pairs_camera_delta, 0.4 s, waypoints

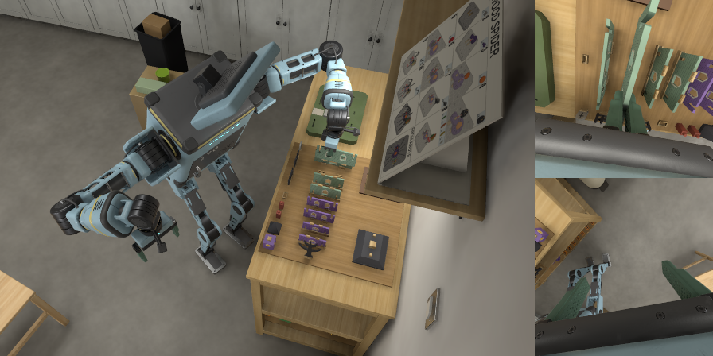R -327 205 1370, 1 56 83, -72 58 -38, 110. L 262 -108 1846, 1 56 83, -31 79 -54, 6. Base. Camera 1634, -1 -56 -83

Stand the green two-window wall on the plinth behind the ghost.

R: position x=+0 y=+0 z=+0 | L: position x=+41 y=-53 z=-3 rotation rx=+0.4 ry=+8.2 rz=+11.7 grip=-5 | base forward=+0 left=+0 turn_left=+0.0
